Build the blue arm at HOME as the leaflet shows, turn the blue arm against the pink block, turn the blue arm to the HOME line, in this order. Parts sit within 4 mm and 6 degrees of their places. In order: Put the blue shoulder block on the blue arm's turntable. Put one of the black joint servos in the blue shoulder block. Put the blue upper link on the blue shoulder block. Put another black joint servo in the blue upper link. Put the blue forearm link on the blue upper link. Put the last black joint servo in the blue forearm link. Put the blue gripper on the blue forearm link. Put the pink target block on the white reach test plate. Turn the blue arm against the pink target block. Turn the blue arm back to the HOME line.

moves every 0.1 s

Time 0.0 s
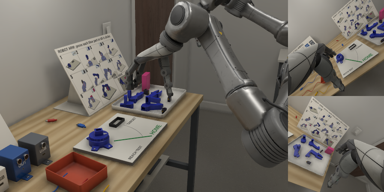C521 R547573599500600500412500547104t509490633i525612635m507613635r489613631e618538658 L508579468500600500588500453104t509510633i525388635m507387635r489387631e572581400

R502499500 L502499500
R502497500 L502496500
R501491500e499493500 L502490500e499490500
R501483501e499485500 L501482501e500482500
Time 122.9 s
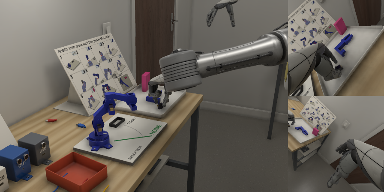C521 R600562664500600500402500520104t509490633i525612635m506613635r489613631e710519672 L519630563500600499571500430016t515472634i516427635m507453580r489456571e528563457

L501504498
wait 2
Lt500498500i500502500
Lt500496500i500504500
hold
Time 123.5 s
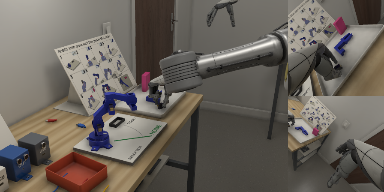C521 R600562664499600500402500520104t509490633i525612635m506613635r489613631e710519672 L519630563500600500571500430014t515471634i516428635m507453580r489456571e528564457

Lt500497500i500504500
Lt500497500i500504500
Li500504500
Lt500497500i500504500
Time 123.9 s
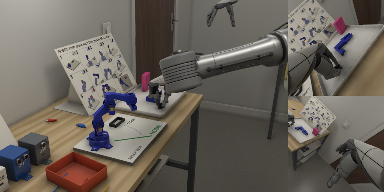C521 R600562664499600500402500520104t509490633i525612635m506613635r489613631e710519672 L519630563500600500571500430009t516468634i516432635m507453580r489456571e528564457

Lt500497500i500504500
Li500504500
Lt500497500i500505500
Lt501497500i501505500
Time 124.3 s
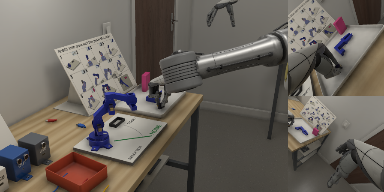C521 R600562664499600500402500520104t509490633i525612635m506613635r489613631e710519672 L519630563500600500571500430003t516464634i517437636m507453580r489456571e528564457

Li501505500
Lt500493498i501508497m500500499
Lt502478492i504522490m500500497r500500497
Lt504464483i507534480m500500496
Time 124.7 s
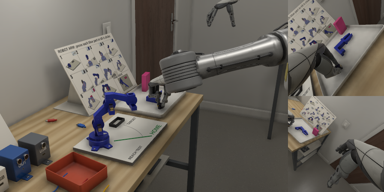C521 R600562664499600500402499520104t509490633i525612635m506613635r489613631e710519672 L519630563500600500571500430001t516464634i517440636m507453580r489456571e528564457

Lt505461480i508536478r500500497
Lt505461480i508537478m500500497r500500497
Lt505461480m500500497r500500497
Lt505462480m500500497r500500497
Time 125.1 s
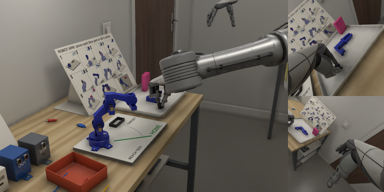C521 R600562664499600500402500520104t509490633i525612635m506613635r489613631e710519672 L519630563500600500571500430000t517462633i518440635m507453575r489456567e528564457

Lt505462480m500500497r500500497
L501495499t505462480m500500497r500499497
L501488499t505463481i508538477m500500497r500499497
L500479500t505463481m500500497e497483502
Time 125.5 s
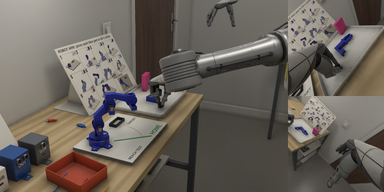C521 R600562664499600500402500520104t509490633i525612635m506613635r489613631e710519672 L519629563500600500571500430000t517461633i518440635m507453572r489456563e528563457

L501470500t505463481m500500497r500499498
L501469499t505463481m500499497
L501474499t505463481r499499499
L500483499t505463481r499499499
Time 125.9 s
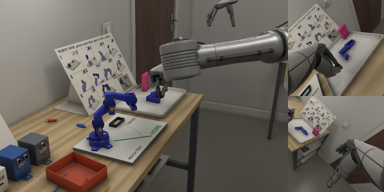C521 R600562664499600500402499520104t509490633i525612635m506613635r489613631e710519672 L519617563500600500571500430000t517461633i518440635m507452568r489455561e527554456

Lt505463481
Lt505463481
Lt505463481
Lt505463481
Lt505463481
Lt505463481
Lt505463481
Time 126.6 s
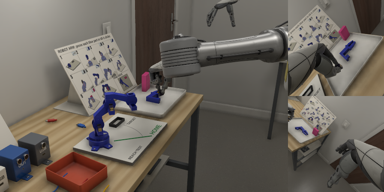C521 R600562664499600500402500520104t509490633i525612635m506613635r489613631e710519672 L519615563500600500571500430000t517461633i518440635m507451568r488454560e527553456

Lt505463481
L501499499t505463481
Lt505463481
Lt505463481
L501497499t505463481
L501486498500505500500t505463481
L500472497500510500500t505463481
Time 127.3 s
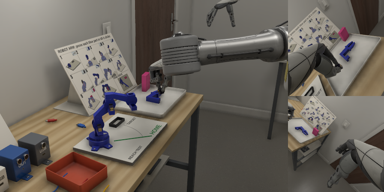C521 R600562664500600500402500520104t509490633i525612635m506613635r489613631e710519672 L519612563500600499568500426000t517461633i518440635m507451568r488454560e527552456

L499456495501515500500t505463481
L499447495501518500500t505463481e507457485
L499442494500520500500t505463481
L499442494500520499500t505463481
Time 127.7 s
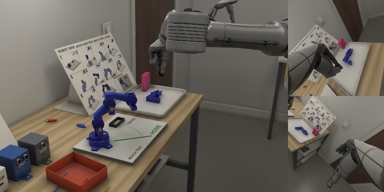C521 R600562664499600500402500520104t509490633i525612635m506613635r489613631e710519672 L518590561499600500546500411000t517461633i518440635m507451568r488454560e530535450

L498446491500520499500t505463481
L496453486500520499500t505463481
L493469474500520500500t505463481
L490483464500521500500t505463481
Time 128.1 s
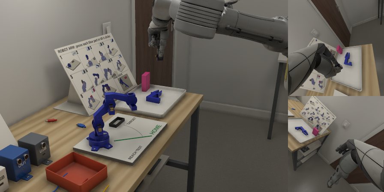C521 R600562664499600500402500520104t509490633i525612635m506613635r489613631e710519672 L517575556499600500523500403000t517461633i518440635m507451568r488454560e536524443

L487493456500521499500t505463481
L486497454500520499500t505463481
L486500453499520499500t505463481
L486500453499520499500t505463481
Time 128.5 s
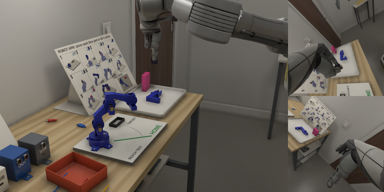C521 R600562664499600500402499520104t509490633i525612635m506613635r489613631e710519672 L511573535500600500489500401000t517461633i518440635m507451568r488454560e542524432

L486500453499520499500t505463481
L486500452499521500500t505463481e507501490
L487500452499521500500t505463481
L487499453499520499500t505463481
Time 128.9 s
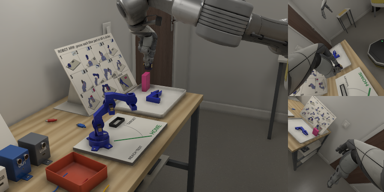C521 R600562664499600500402499520104t509490633i525612635m506613635r489613631e710519672 L505573516499600501461501408000t517461633i518440635m507451568r488454560e547524426

L486500453499520499500t505463481
L486501453499521499500t505463481
L488501456499521500500t505463481
L489503460500520500500t505463481
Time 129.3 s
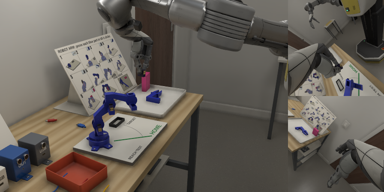C521 R600562664499600500402499520104t509490633i525612635m506613635r489613631e710519672 L500573497499600502436501423000t517461633i518440635m507451568r488454560e547526424

L491506466502520499500t505463481e494505506
L493510473503520499500t505463481
L495512479504520499500t505463481
L495514481505519499500t505463481
